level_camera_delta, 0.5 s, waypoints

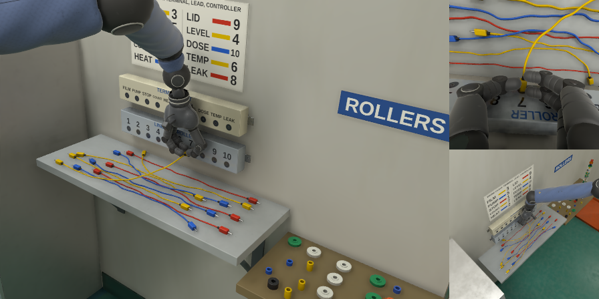R -92 605 1217, 9 98 15, -84 -1 55, 4, tips 0 -17 159, 15 8 161, -15 13 159. Base. Camera 697, 2 43 90, 100 -5 0

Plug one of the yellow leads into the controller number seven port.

R506500509500500500496t500514491i500489493m500492496 B500500499
